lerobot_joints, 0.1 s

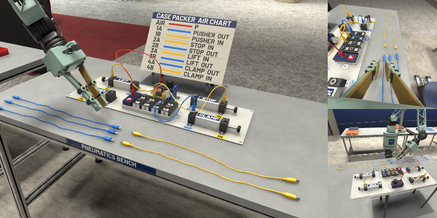R joints -5 52 98 -57 52 -37, 836 -155 88, -1 -67 -74, -100 4 -2, 21. Torso joints 167. Camera 128 -725 567, 80 34 -49, 41 -91 3
{"j1.pos": -5.0, "j2.pos": 51.6, "j3.pos": 98.4, "j4.pos": -57.4, "j5.pos": 52.4, "j6.pos": -36.8, "grip.pos": 12, "t1.pos": 167.4}

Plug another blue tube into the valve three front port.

{"j1.pos": -6.0, "j2.pos": 53.2, "j3.pos": 99.0, "j4.pos": -59.9, "j5.pos": 53.8, "j6.pos": -34.6, "grip.pos": 12, "t1.pos": 167.5}
